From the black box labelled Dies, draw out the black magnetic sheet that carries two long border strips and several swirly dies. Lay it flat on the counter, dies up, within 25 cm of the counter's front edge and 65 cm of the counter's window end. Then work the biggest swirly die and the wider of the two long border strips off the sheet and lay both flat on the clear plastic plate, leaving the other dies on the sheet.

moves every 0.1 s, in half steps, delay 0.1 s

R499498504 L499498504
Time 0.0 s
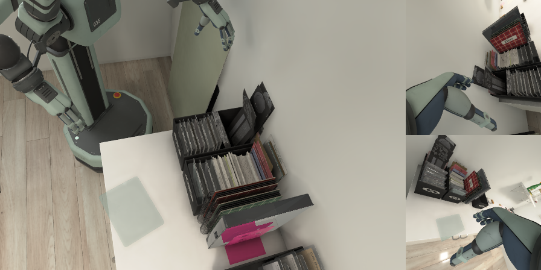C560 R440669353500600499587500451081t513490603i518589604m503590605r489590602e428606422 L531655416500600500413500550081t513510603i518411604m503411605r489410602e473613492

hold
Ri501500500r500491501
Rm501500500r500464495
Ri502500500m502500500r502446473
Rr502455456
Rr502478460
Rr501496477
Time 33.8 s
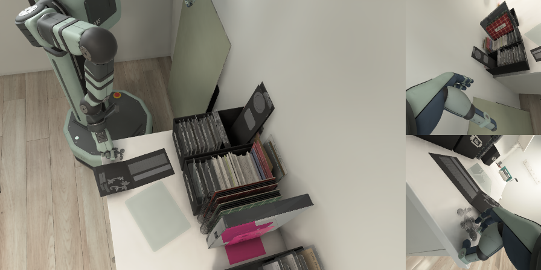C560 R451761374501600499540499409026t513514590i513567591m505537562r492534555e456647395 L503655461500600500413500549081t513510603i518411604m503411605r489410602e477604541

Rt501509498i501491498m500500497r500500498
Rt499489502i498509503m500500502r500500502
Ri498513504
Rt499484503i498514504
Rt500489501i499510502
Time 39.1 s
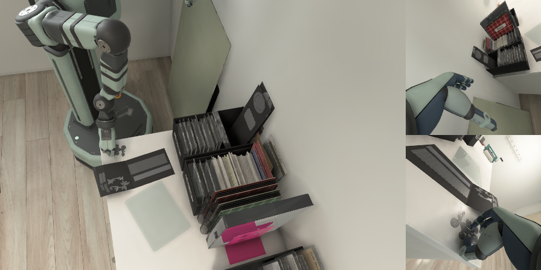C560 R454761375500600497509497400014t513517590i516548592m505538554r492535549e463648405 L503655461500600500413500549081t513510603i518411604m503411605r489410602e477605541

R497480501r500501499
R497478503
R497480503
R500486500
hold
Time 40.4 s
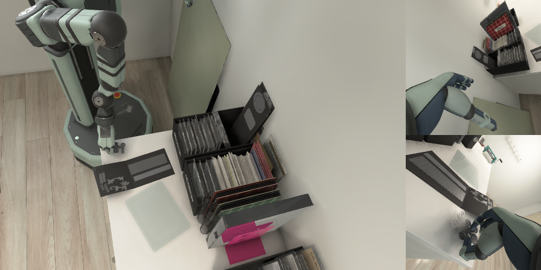C560 R454756375500600497509497400014t513517590i516548592m505538554r492536548e461643406 L503655461500600500413500549081t513510603i518411604m503411605r489410602e477604541

R512486496
R527476487500496500500
R538480470500488500500
R544490449502478501500
R548498439503474499500
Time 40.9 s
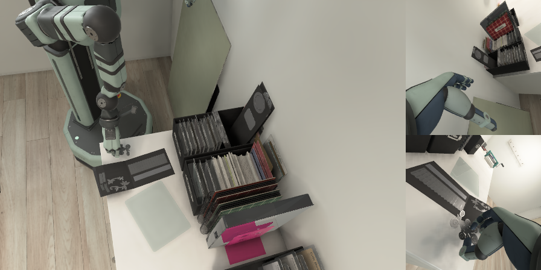C560 R460752370500600498516498401014t513517590i516548592m505538554r492536548e458639405 L503655461500600500413500549081t513510603i518411604m503411605r489410602e477604541

R548502437501472498500
R548500437501470498500
R548498437500472500500
R548498439500472500500
R550500440502470501500
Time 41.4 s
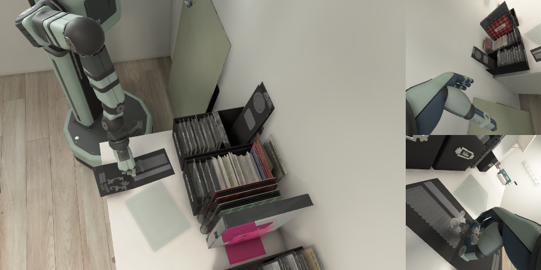C560 R474753352500600499541499409014t513517590i516548592m505538554r492536548e450638393 L503655461500600500413500549081t513510603i518411604m503411605r489410602e477604541

R548500439502472501500
R548498437501472498500
R548500439501474498500
R545500440500476500500
R543502446500482500500
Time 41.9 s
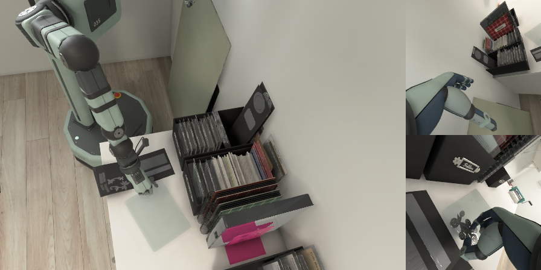C560 R489753333499600500564500424014t513517590i516548592m505538554r492536548e446648384 L503655461500600500413500549081t513510603i518411604m503411605r489410602e477604541

R540504453501490498500
R538508457
R536508458498500499500
R535508460
R536508458
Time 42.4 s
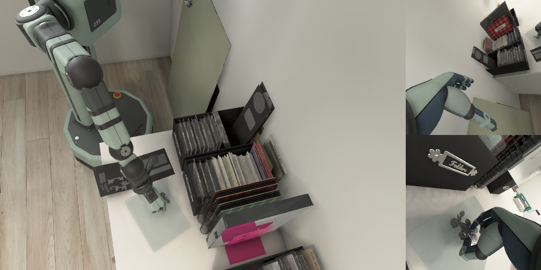C560 R500755321500600500568500427014t513517590i516548592m505538554r492536548e448661380 L503655461500600500413500549081t513510603i518411604m503411605r489410602e477604541

R536510458
R532510463
R520512478
R507514492
R502508501
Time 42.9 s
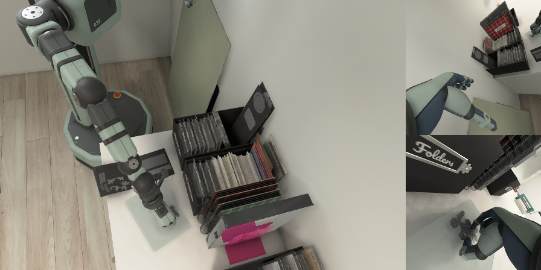C560 R507759312500600500568500426014t513517591i516548592m505538554r492536548e448679379 L503655461500600500413500549081t513510603i518411604m503411605r489410602e477604541

hold
R499500504
hold
Rt501502499i500496498
Rt500501500i500499500
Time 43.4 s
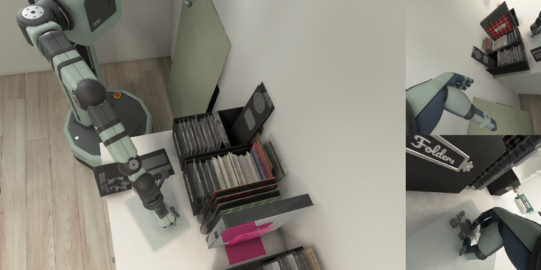C560 R507760312500600500568500426014t513516591i516548592m505538554r492536548e447680379 L503655461500600500413500549081t513510603i518411604m503411605r489410602e477604541

Rt500499500i500501500
hold
Ri500502500
Rt500498500
Rt499496500i500505501
Rt497492500i499511500m500499502r500499502
Rt498487504i497520500m500500505r500499504
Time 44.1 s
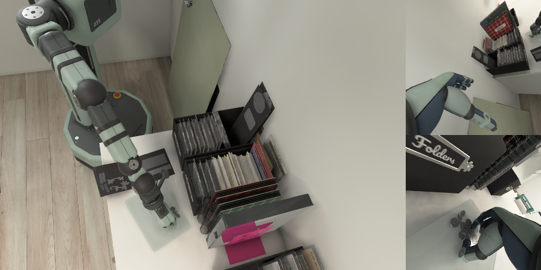C560 R507760313500600500568500426020t512512591i516552591m505537554r492536548e448680379 L503655461500600500413500549081t513510603i518411604m503411605r489410602e477604541

Rt499486506i496523499m500499506r500498505
Rt501488506i498512500m500500505r500499505
Rt501490504i499502500m500500504
Rt502491503r500500502
Ri500497500
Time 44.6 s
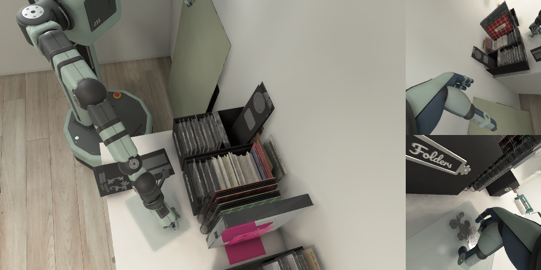C560 R507758312500600500568500426039t511502597i513570591m505537561r492534554e448679379 L503655461500600500413500549081t513510603i518411604m503411605r489410602e477604541

Rr500500501
Rt503495502i500499500
Rt503496501
Rt503497501
Rt504497500
Rt504498500
Rt504499500
hold
Rt504500501
Rt504500501
hold
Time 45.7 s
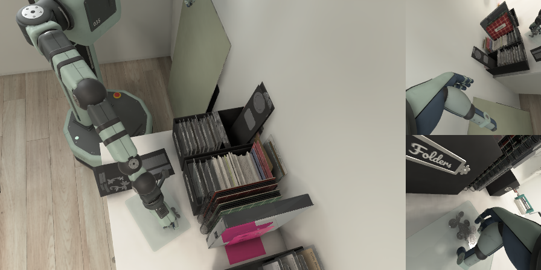C560 R507758312499600500568500427038t512502597i513568591m505537562r492534555e447679379 L503655461500600500413500549081t513510603i518411604m503411605r489410602e477604541

Rt504501501
hold
Rt504502500
hold
hold
Rt504502501
hold
Rt504503501
hold
Rt504504501
Rt503505501
hold
Rt503506501
hold
Rt502506501
hold
hold
hold
hold
Rt502506501
hold
hold
Rt501505501
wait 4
R498496499
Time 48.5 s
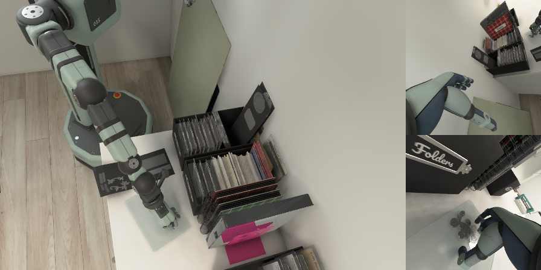C560 R507758313499600500568501426037t511503595i513568591m505537562r492534555e448679379 L503655461500600500413500549081t513510603i518411604m503411605r489410602e477604541

R499482502
R496464511t501502501
R490450526499504497500t500499499
R481464555498510499500
R472484577500514500500t500500497
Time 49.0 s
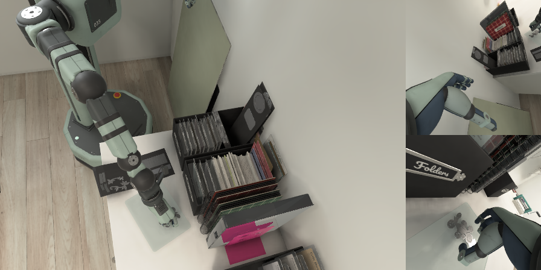C560 R506753314500600500567500426033t513507597i513568591m505537562r492534555e448668380 L503655460500600500413500549081t513510603i518411604m503411605r489410602e477604541

R467498584499516502500t500501497
R466500586499516502500t500502497
R465500587502516501500t500502497
R466500586502516501500t500502498
R466500586499514502500t500502498
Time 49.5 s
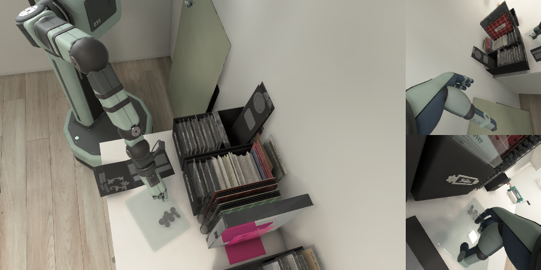C560 R497751336500600500555499417032t513508592i513568591m505537562r492534555e451648388 L503655461500600500413500549081t513510603i518411604m503411605r489410602e477604541

R467500584499514502500t500502499
R468500580500516500500
R470500576500514500500
R476500560502510501500
R484500541502508501500
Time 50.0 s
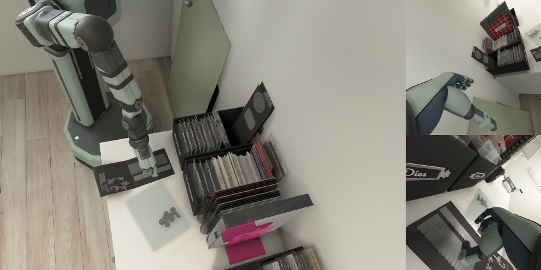C560 R489751358500600499543499410029t513511591i513568591m505537562r492534555e455640398 L503655461500600500413500549081t513510603i518411604m503411605r489410602e477604541

R491500522
hold
hold
hold
R498512499
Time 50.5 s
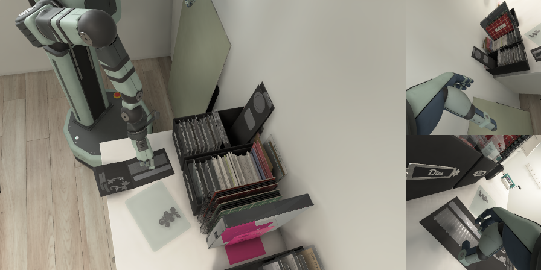C560 R487751364500600500540500408029t513511591i513568591m505537562r492534555e456639401 L503655461500600500413500549081t513510603i518411604m503411605r489410602e477604541

R499524497502500501500
R500534496504500501500
R501536496
R498530499
R497520501
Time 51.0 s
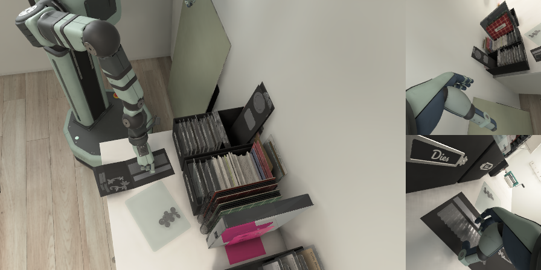C560 R487760363499600502540502409029t513511591i513568591m505537562r492534555e458646398 L503655461500600500413500549081t513510603i518411604m503411605r489410602e477604541

R497510501500500500500
R499506504
hold
Ri500501502
R498506506
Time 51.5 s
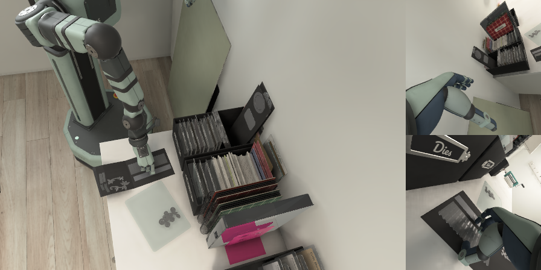C560 R487760362500600501540501408029t513511591i513567590m505537562r492534555e458647398 L503655461500600500413500549081t513510603i518411604m503411605r489410602e477604541

R492504514
R489504523i499502502
R486504529
R485504533
R483504532
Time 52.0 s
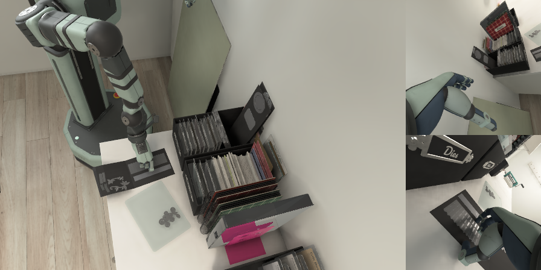C560 R485760367500600501540501408031t513511591i512571592m505537562r492534555e459646400 L503655461500600500413500549081t513510603i518411604m503411605r489410602e477604541

R483504532i500497501
R483504532i500496501
R485506533i500495501
R486506531i501495501
R485504528i501495500
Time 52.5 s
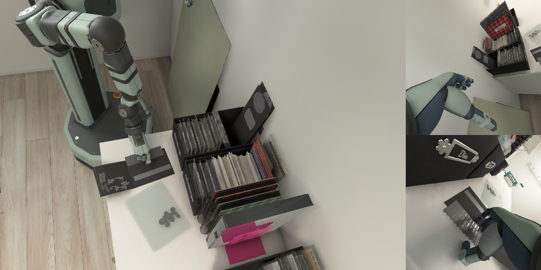C560 R482760373500600501540501408031t513511591i513570592m505537562r492534555e460645403 L503655461500600500413500549081t513510603i518411604m503411605r489410602e477604541

R490504520
Ri500496500
R496504505
hold
hold
R497506503496508500500i500499501
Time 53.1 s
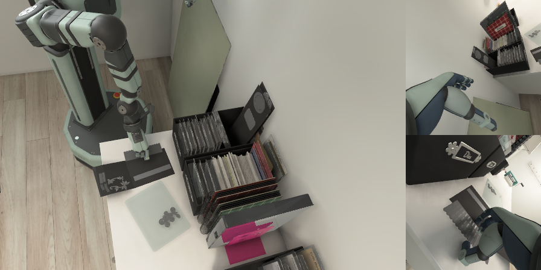C560 R481760376500600501540501408029t513511591i513567591m505537562r492534555e461645404 L503655461500600500413500549081t513510603i518411604m503411605r489410602e477604541

R497508501492516499500
R499508497494514498500i500500501
R500506494498508499500
Ri500502501
Ri499503501
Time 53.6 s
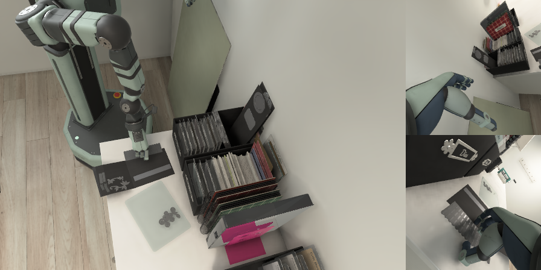C560 R482761376501600497532497405028t512511591i514565591m505537562r492534555e463647407 L503655461500600500413500549081t513510603i518411604m503411605r489410602e477604541

Rt501500500i499504501
hold
Rt501502500i500499501
Rt501505500i500495500
Rt501505500
R498506499t501505500i501495500
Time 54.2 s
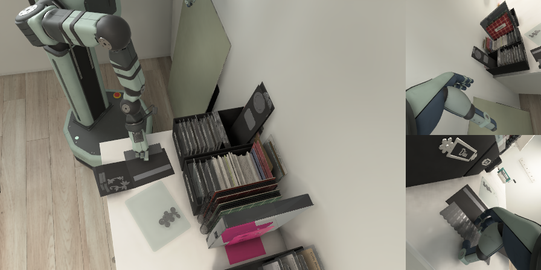C560 R482761375501600497532496405024t513514590i514563591m505537562r492534555e463647407 L503655461500600500413500549081t513510603i518411604m503411605r489410602e477604541

R497506501500500500500i501496501
Rt500501500i500499500
Rt500503499i500497499m500500498r500500498
Ri500496499m500500497
Rt500503500r500500497
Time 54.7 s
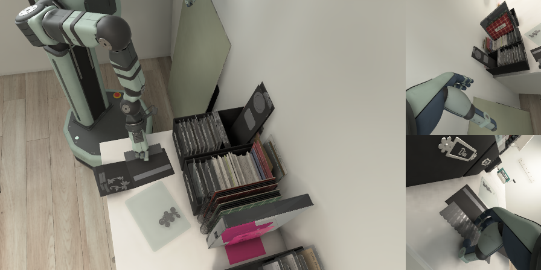C560 R482761375501600496532496405023t513514590i514563591m505537561r492534554e464647407 L503655461500600500413500549081t513510603i518411604m503411605r489410602e477604541

Rm500500497
hold
Rm500500497r500500498
hold
hold
Rm500500498r500500498
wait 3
Rr500501499
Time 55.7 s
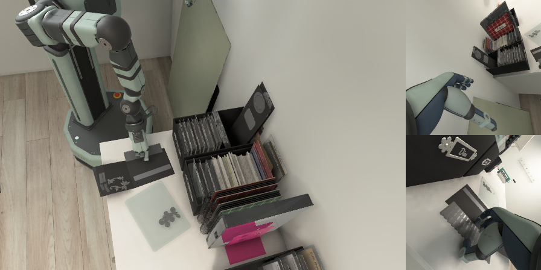C560 R482761375501600496532496405023t513514590i514563591m505537554r492535548e464647407 L503655461500600500413500549081t513510603i518411604m503411605r489410602e477604541

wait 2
R497500501
R497492501
R497486503
R495480507i501495499
R496478509
R497480507
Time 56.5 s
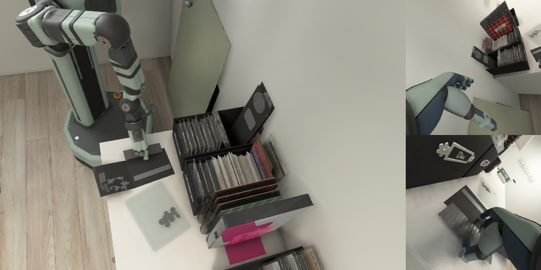C560 R481759375501600497532497405023t513514591i514563591m505537554r492535548e463645408 L503655461500600500413500549081t513510603i518411604m503411605r489410602e477604541

R496488505t500504499
hold
hold
hold
R503488486
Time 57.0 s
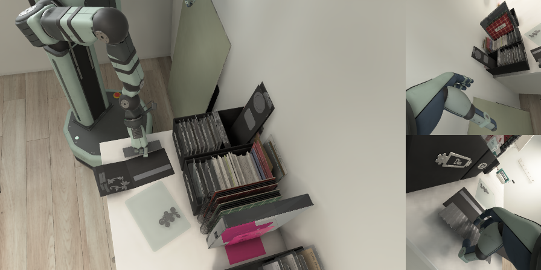C560 R481756376501600497532496405023t513514591i514563591m505537554r492535548e462642409 L503655461500600500413500549081t513510603i518411604m503411605r489410602e477604541

R507478471500494500500
R510482459500482500500
R510492452502470501500
R511498451502466501500
R512498449501464498500
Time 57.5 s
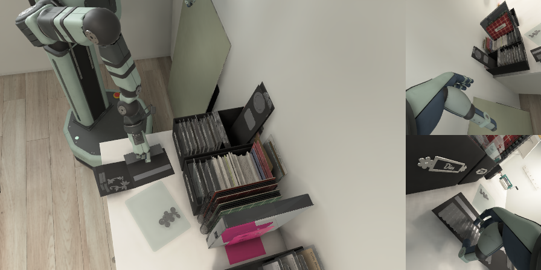C560 R483753368501600497543497410023t513514591i514563591m505537554r492535548e457639402 L503655461500600500413500549081t513510603i518411604m503411605r489410602e477604541

R511500451500462500500
R510500452502462501500
R510500452502464501500
R512498453500464500500
R512498453500464500500
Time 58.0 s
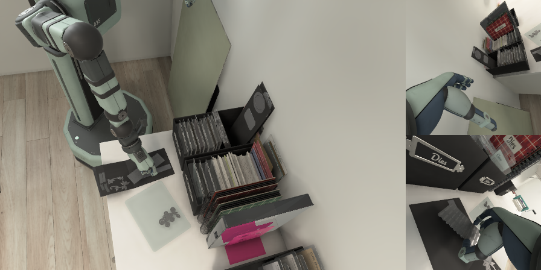C560 R487753354501600498571498430023t513514591i514563591m505537554r492535548e448641390 L503655461500600500413500549081t513510603i518411604m503411605r489410602e477604541

R509500454502464501500
R510500452503462499500
R510500452501462498500
R512500449500464500500
R512502447500468500500
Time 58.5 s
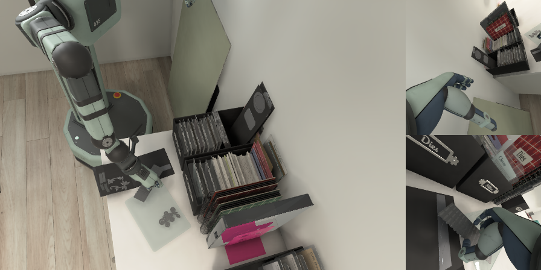C560 R491754339501600500592499462023t513514591i514563591m505537554r492535548e441651379 L503655461500600500413500549081t513510603i518411604m503411605r489410602e477604541

R513506445500474500500
R514510448500484500500
R514514449500492500500
R511516457
R505518472
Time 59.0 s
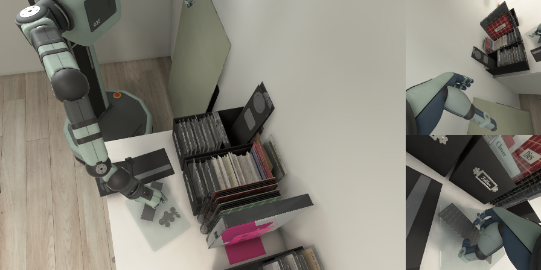C560 R494756326500600500598500478023t513514591i514563591m505537554r492535548e438665373 L503655461500600500413500549081t513510603i518411604m503411605r489410602e477604541

R501514492
R499508502
hold
hold
hold
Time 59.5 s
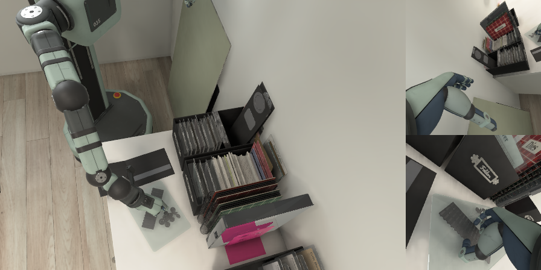C560 R495760322500600500598500478023t513514591i514563591m505537554r492535548e437673372 L503655461500600500413500549081t513510603i518411604m503411605r489410602e477604541

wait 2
Rt500502499i500498499
Rt500499500i500499500
Ri500501500
hold
Rt499498500i500502500
Ri500503500
Rt499495500i499506500
R499498502t499495500
Rt499495500i499505500
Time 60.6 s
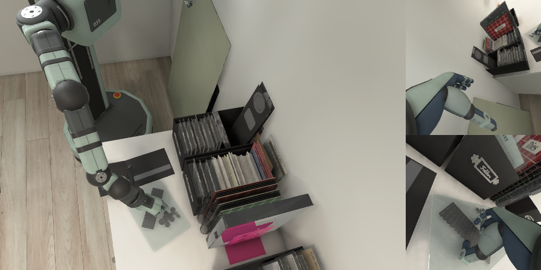C560 R495760322500600500598500478029t512511591i514566591m505537554r492535548e437673372 L503655461500600500413500549081t513510603i518411604m503411605r489410602e477604541

Ri500501500
Rt500498500i500499500
hold
Rt501499500
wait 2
R499488504t501500501
R499474504
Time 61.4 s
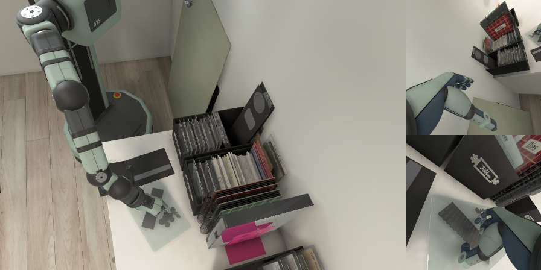C560 R495760322500600500598500478033t512507591i513568591m505537554r492535548e437673372 L503655461500600500413500549081t513510603i518411604m503411605r489410602e477604541

R499452504t501502500i500501500m500500502r500499502
R494436504m500500505r500499504
R479426511t500502499m500499506r500499505
R458424520m500500505r500500505
R443426525m500500503r500500503
